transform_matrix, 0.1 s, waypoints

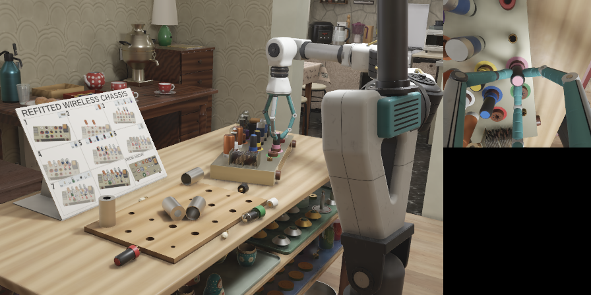R 622 -502 101, -2 0 -100, -98 18 2, 17, tips 0 -14 197, 13 8 198, -12 8 198. Base. Camera -380 898 548, 64 -72 -28, -74 -67 3
matrix: -0.179 -0.984 -0.019 0.622 -0.984 0.179 0.001 -0.502 0.003 0.019 -1.000 0.101; gripper: 0.017; thumb: 0.000 -0.014 0.197; index: 0.013 0.008 0.198; middle: -0.012 0.008 0.198
base: 0.000 0.000 0.000

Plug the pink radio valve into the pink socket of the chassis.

matrix: -0.178 -0.984 -0.026 0.621 -0.984 0.178 0.000 -0.503 0.005 0.025 -1.000 0.107; gripper: 0.035; thumb: 0.000 0.013 0.186; index: -0.025 -0.015 0.178; middle: 0.024 -0.014 0.179
